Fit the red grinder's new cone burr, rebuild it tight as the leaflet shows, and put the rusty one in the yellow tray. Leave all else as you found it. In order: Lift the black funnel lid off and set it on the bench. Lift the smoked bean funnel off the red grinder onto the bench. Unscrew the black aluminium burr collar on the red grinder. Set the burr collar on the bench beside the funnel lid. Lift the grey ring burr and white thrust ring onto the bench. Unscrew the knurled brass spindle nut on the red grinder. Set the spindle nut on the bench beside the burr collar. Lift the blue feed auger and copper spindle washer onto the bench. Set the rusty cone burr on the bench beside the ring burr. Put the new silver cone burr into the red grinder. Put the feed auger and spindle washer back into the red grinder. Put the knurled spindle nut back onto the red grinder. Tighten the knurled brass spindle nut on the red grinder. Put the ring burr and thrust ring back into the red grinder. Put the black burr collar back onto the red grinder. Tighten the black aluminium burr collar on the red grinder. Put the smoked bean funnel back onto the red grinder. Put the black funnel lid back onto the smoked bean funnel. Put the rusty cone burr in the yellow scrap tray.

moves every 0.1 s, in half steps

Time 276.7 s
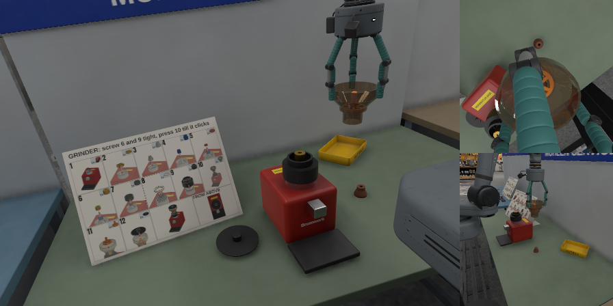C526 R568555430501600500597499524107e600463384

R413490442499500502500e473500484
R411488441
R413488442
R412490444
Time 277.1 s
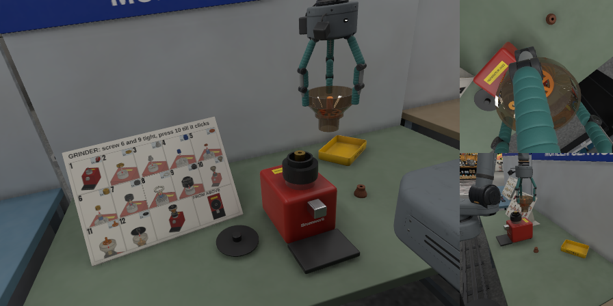C526 R549552417500600500597500524107e593463381

R415492447
R421498448
R443518461
R462540474
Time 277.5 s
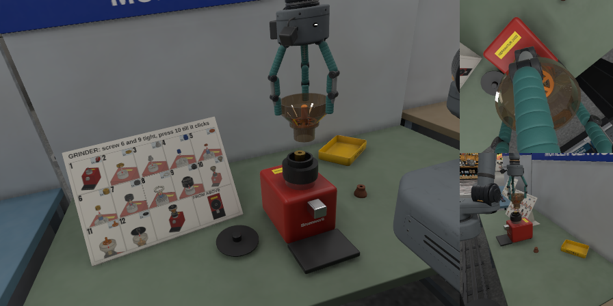C526 R533553406501600500597499524107e583463379

R484548489
R496542499
R502524501
R502508501
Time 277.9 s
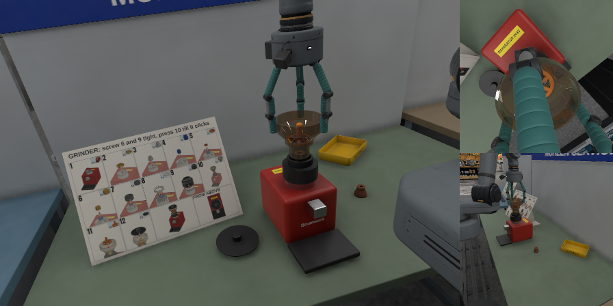C526 R531562405500600500597500524107e579464381

R502500501
hold
hold
R500504500
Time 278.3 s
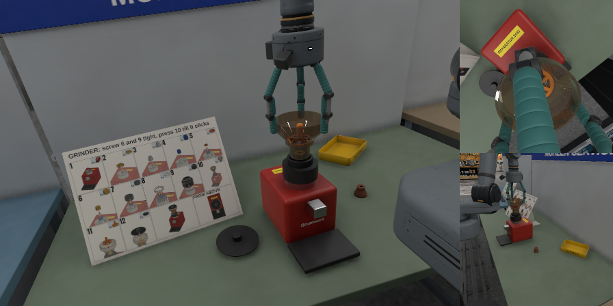C526 R531562405500600500597500524107e580464380

R500508500
R500512500
R500512500
R500510500
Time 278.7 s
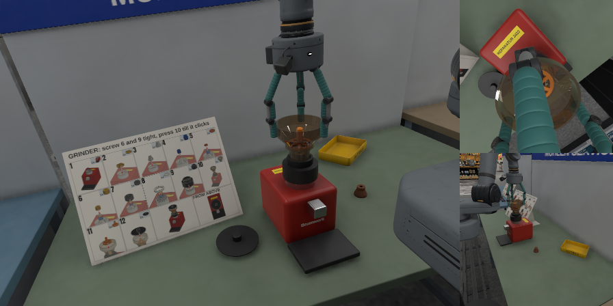C526 R531564405500600500597500524107e579465381

R500510500
R500508500
hold
hold
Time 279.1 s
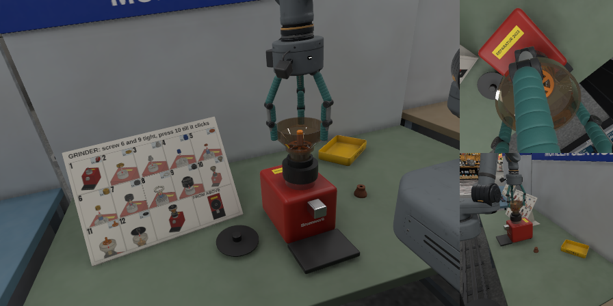C526 R531566405500600500597500524107e578465381

hold
R500504500
R500508500
R500510500
R500514500
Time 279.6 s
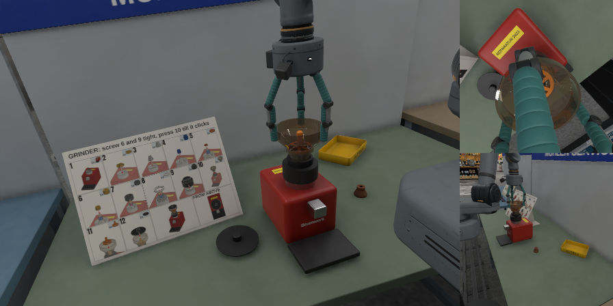C526 R531566405500600500597500524107e578465382

R500518500
R500522500
hold
hold
R500516500
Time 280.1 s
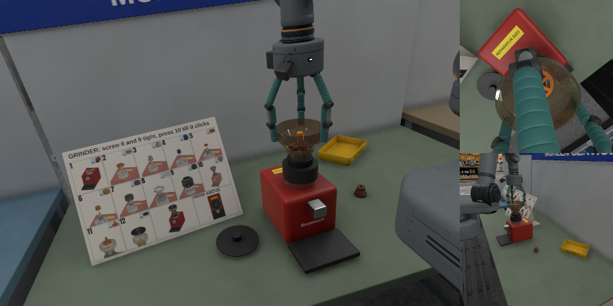C526 R531567405500600500597500524107e577465382

R500510500
R500504500
R500498500
hold
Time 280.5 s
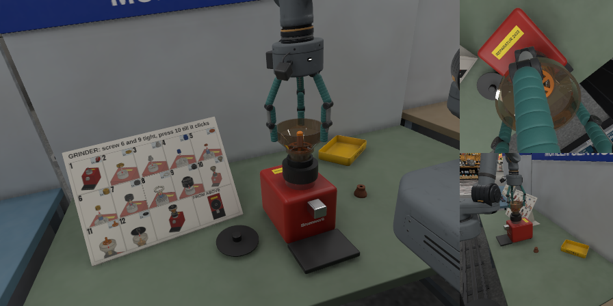C526 R531567405500600499597500524107e578465381

R500496500
hold
hold
R500500500
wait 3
R500500500500500500516
hold
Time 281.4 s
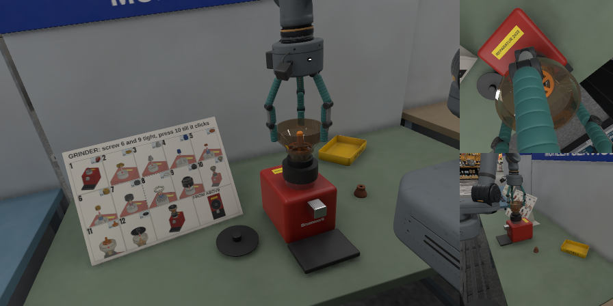C526 R531567405501600499597500524108e578465382

hold
hold
hold
hold
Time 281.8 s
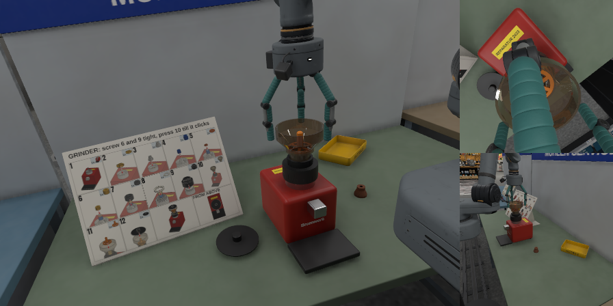C526 R531567405500600499597500524123e578465382

R500490500
R500464500
R494444498502500501460
R479440494502500501460
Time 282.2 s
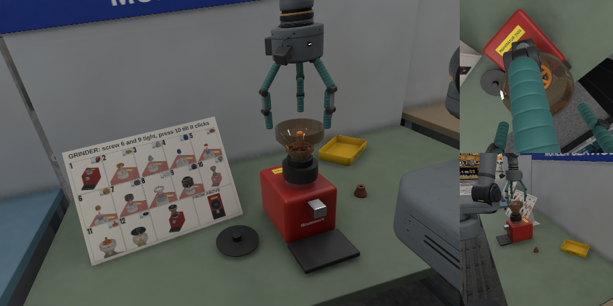C526 R530558405500600500597500524121e580464380

R457454490500500500460
R427484485499500498460
R406512481501500498460
R398532477500500500460
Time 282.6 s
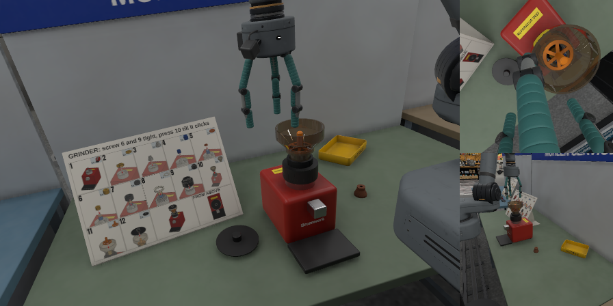C526 R517555402500600500597500524093e569466380

R403542476500500500460
R410556478501500502460
R420570483501500502463
R434584485
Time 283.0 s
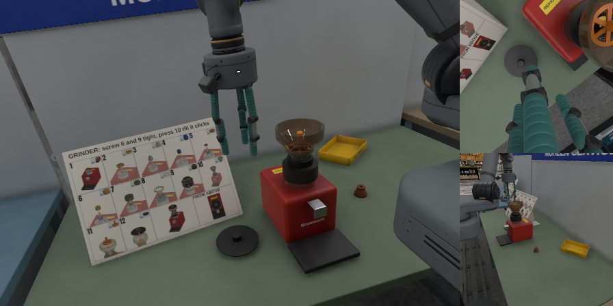C526 R496569396501600500597499524053e550473380

R447594489
R463600491
R477604493
R488610497
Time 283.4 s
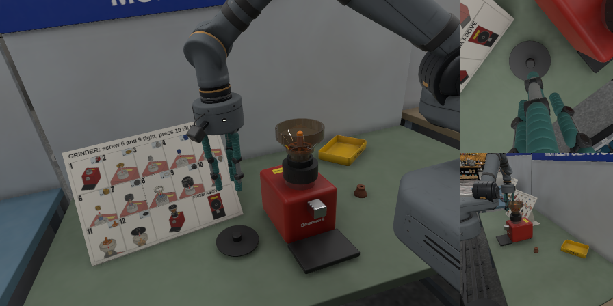C526 R488591394501600500597499524038e537484382

R496608499
R500606500e476562512
R500596500
R502578501
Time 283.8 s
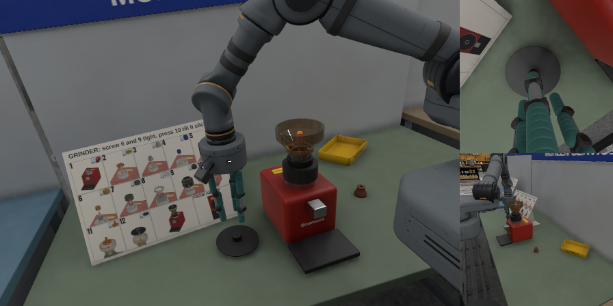C526 R488613394501600500597499524038e530497384

R502554501
R502526501
hold
hold
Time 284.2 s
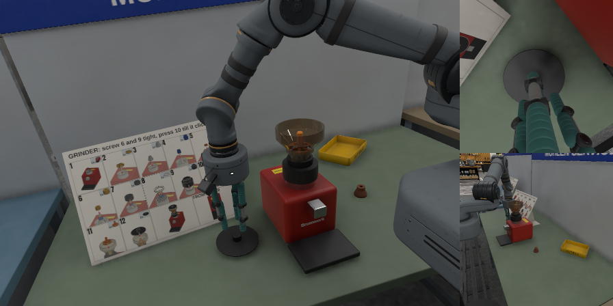C526 R488618395500600500597500524038e528501385

hold
R498526499
R498548499
R500550500
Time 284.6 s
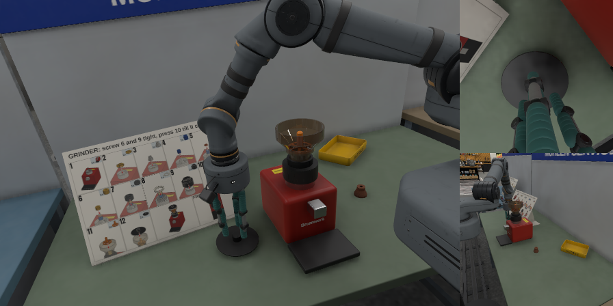C526 R488624394501600500597499524038e526505385

R500538500
R500522500
hold
R500500500
R500500500500500500474
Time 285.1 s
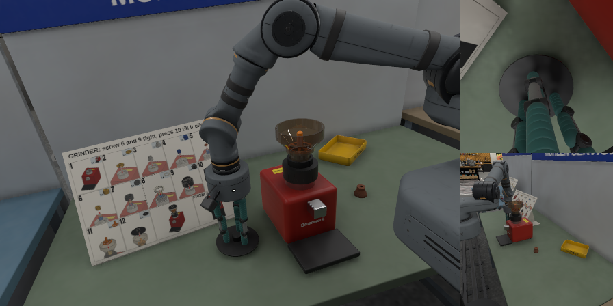C526 R488628394500600500597500524038e525509385

hold
hold
hold
hold
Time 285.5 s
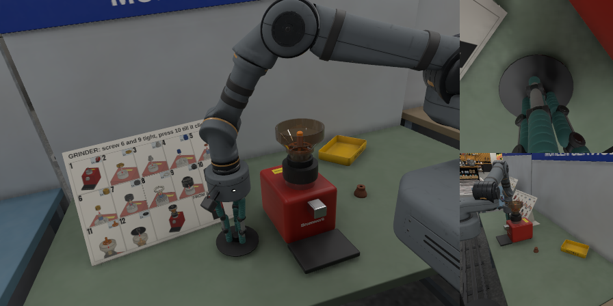C526 R488628394500600500597500524024e525509385

hold
hold
hold
hold
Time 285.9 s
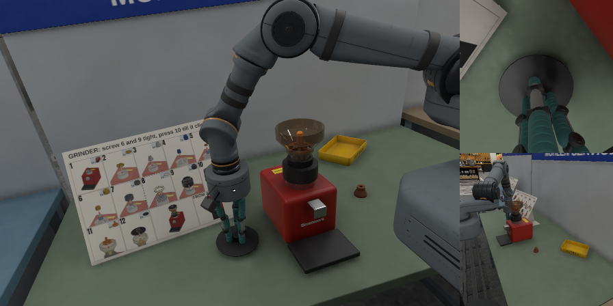C526 R488628394500600500597500524023e525509385

hold
R500474500
R500444500
R502420501
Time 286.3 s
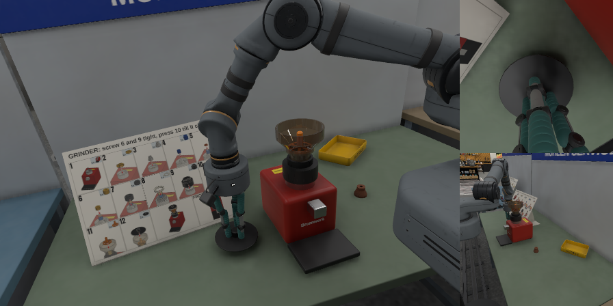C526 R488623395500600500597500524022e527505385

R502406499
R500400500
R500398500
R500398500
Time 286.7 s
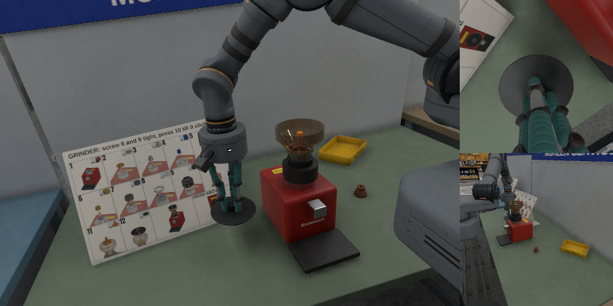C526 R488601394499600500597500524022e534491383

R500396500
R504398501
R510400503
R522400504
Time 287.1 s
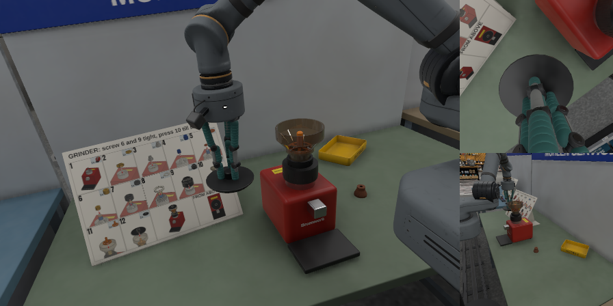C526 R489579395499600500597500524022e541479381

R533404507
R547410511
R561420513
R574432517
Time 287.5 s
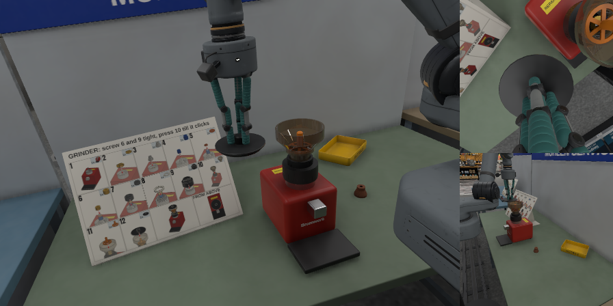C526 R497561397499600500597501524022e554470379

R586444520
R592460520
R596470521
R592484520
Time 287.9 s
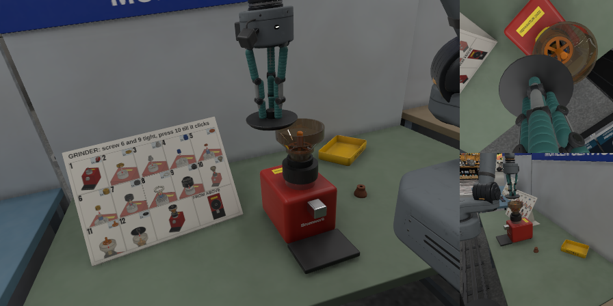C526 R518550402499600500597501524022e572464378

R582500517
R557522512
R529536506
R510530503
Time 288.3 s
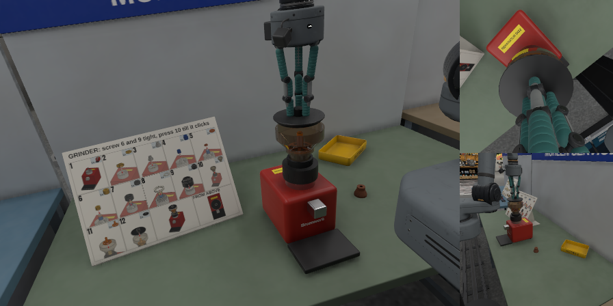C526 R531553405500600500597500524022e581463378

R502514501
hold
hold
hold
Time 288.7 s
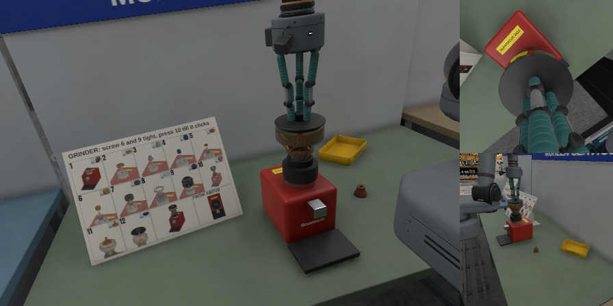C526 R531555405500600500597500524022e581463379

hold
hold
R500502500
R499506502
R499508502
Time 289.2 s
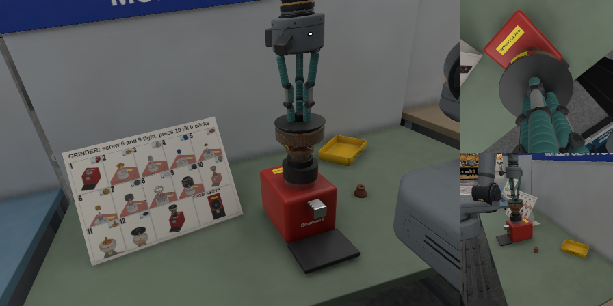C526 R531556405500600500597500524022e581463379

R500510500
R501512498
R500510500
R500506500
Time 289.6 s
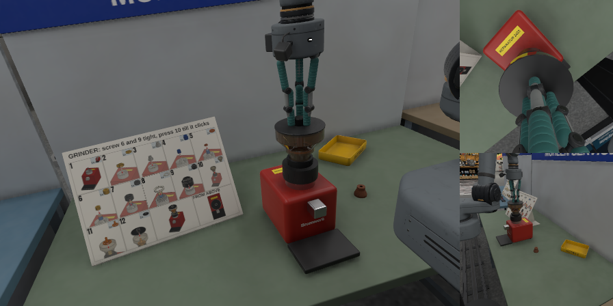C526 R531558405500600500597500524022e580463379

hold
hold
R500502500500500500516
hold
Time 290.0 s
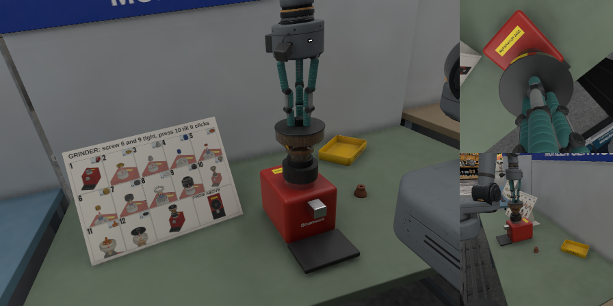C526 R531558405500600500597500524026e580463379

hold
hold
hold
hold
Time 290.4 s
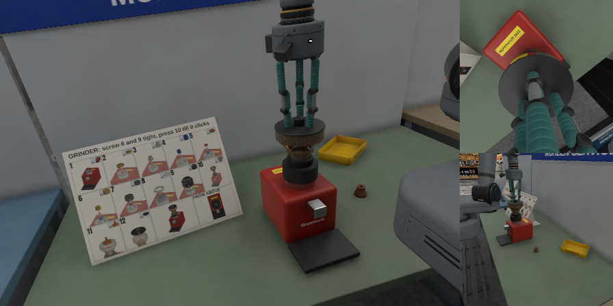C526 R531558405500600500597500524039e580463379

R500484500
R500458500
R507440504500500500497
R521440512
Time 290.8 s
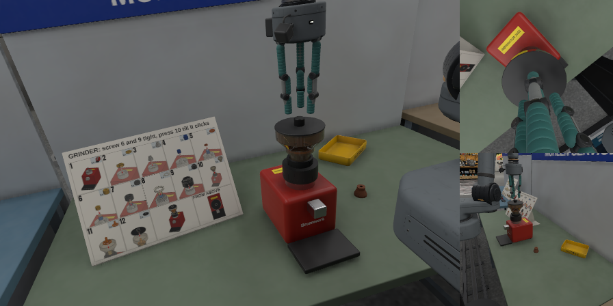C526 R532551405500600500597500524038e582462378

R543460525
R568486538
R584504547
R592512549
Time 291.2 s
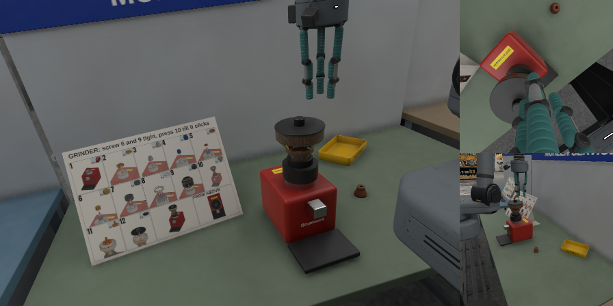C526 R547546414499600500597501524036e591461377

R592518549e549502510
R590526549
R586536548
R581548544
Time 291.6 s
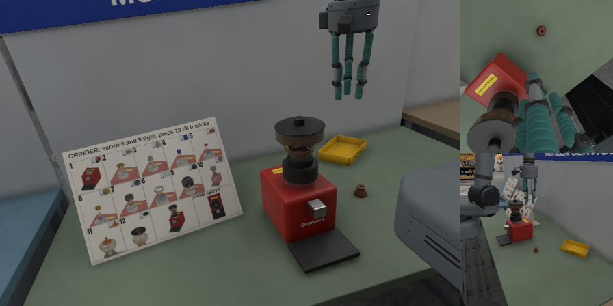C526 R566553425500600500597500524036e601462380

R572562539
R561574534
R550586527
R538594521
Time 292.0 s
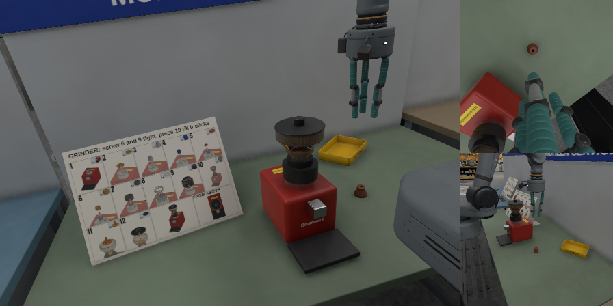C526 R579570432500600500597500524036e603464387

R525600514
R512602508
R505604504
R499604502
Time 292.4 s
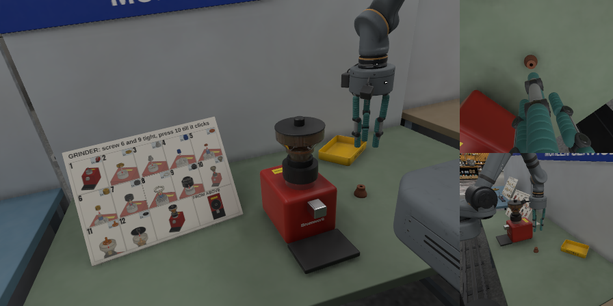C526 R582593434500600500597500524036e599471400

R498604499
R496598499e475562551
R496586499
R498568499501500502500
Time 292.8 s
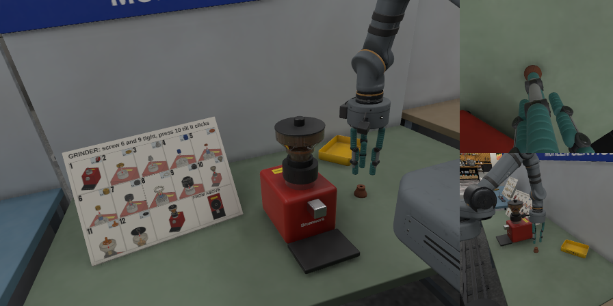C526 R582614434501600500597499524036e594484412

R498546499
hold
R498502499
R499500498500500500500
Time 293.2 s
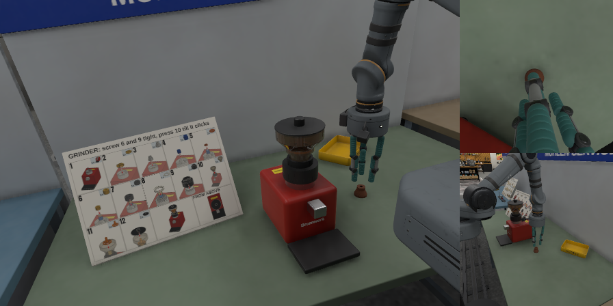C526 R582618434500600500597500524036e592488415

hold
R499512502
R499532502
R498542499
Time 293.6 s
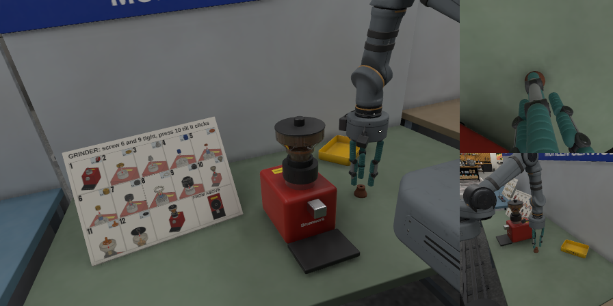C526 R582622434500600500597500524036e591491417

R498538499
R500524500
R500510500
R500502500
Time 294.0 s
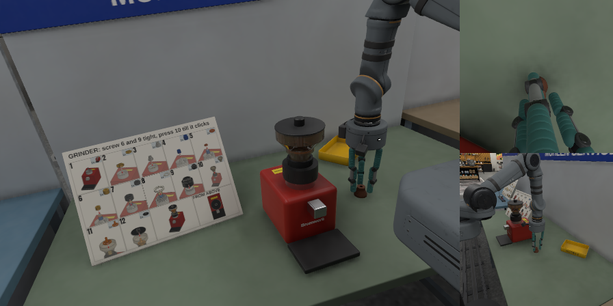C526 R582627434500600500597500524036e590496420

hold
R501500498500500500476
hold
hold
hold
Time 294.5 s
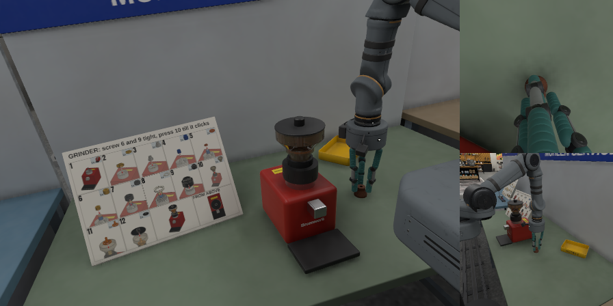C526 R582627434500600500597500524024e590496419

hold
hold
hold
hold
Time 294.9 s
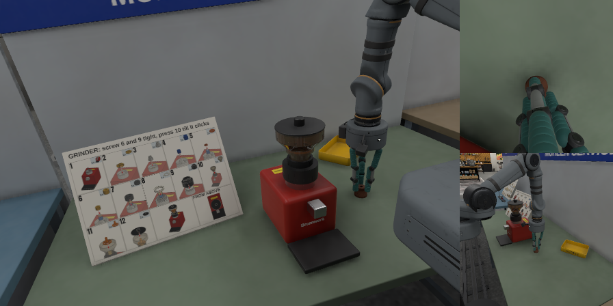C526 R582627434500600500597500524021e590496419

hold
hold
hold
hold
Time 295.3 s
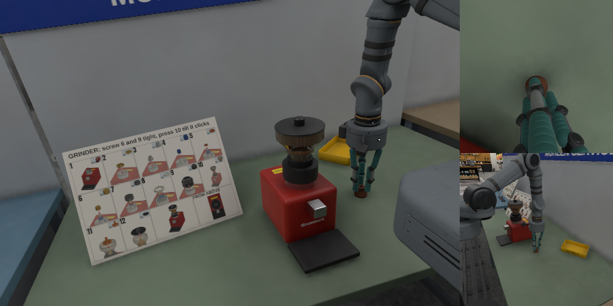C526 R582627434500600500597500524021e590496419

R500478500
R501454502
R501430511
R504418524
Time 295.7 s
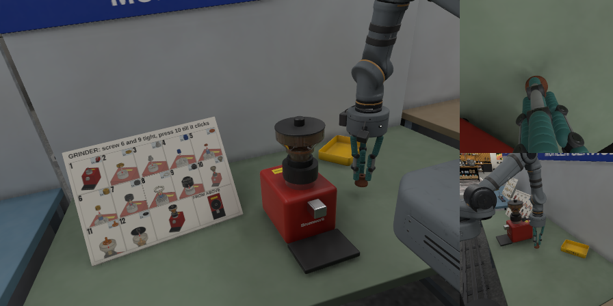C526 R582615435500600500597500524021e592489416

R506426552
R508444579502500499500
R511468599
R513488606
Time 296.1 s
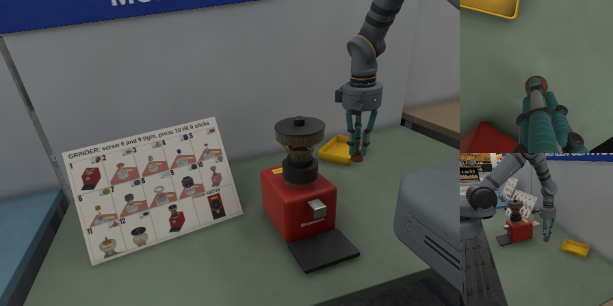C526 R584605453500600500597500524021e597484416

R513500608504500499500
R513502608506500500500
R513500606
R513500606506500500500
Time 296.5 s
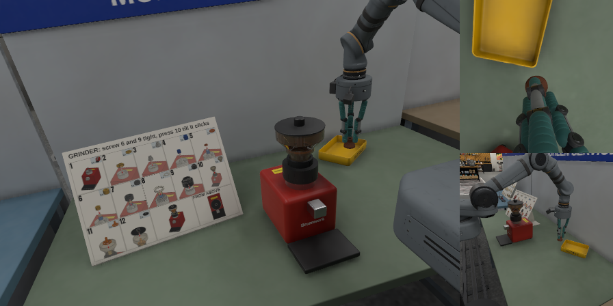C526 R586605473500600501597500524021e598495427

R511510601
R508522588
R504538557
R502544528
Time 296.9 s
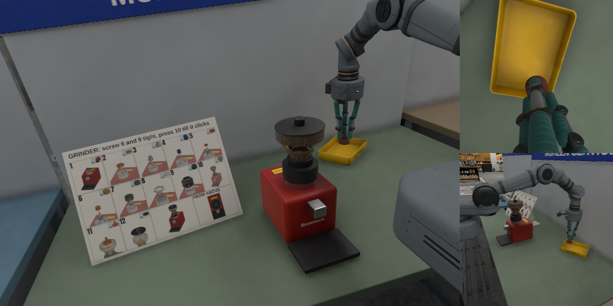C526 R587611491500600502597500524021e597510436

R501528511
hold
hold
hold
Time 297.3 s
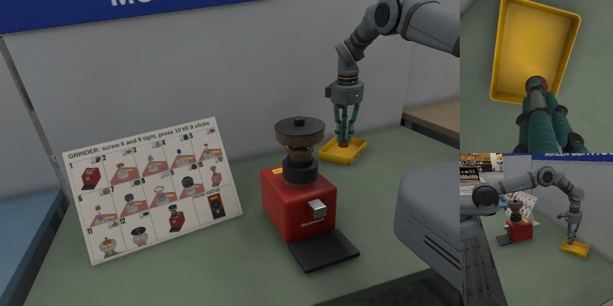C526 R588613492500600504597499524021e597513437

R503528511504500501500
R504552522508500500500
R503558518510500501500
R500544508508500500500
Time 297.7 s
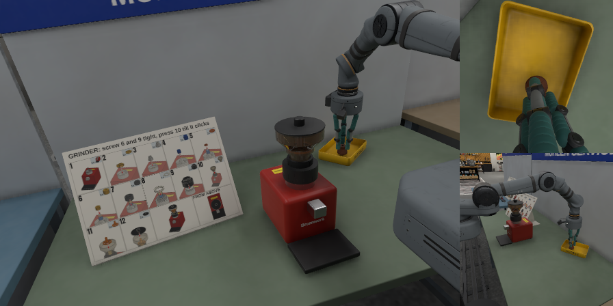C526 R588624495500600509597498524021e597518439

R500522500
R501506498
hold
hold
R500502500500500500519
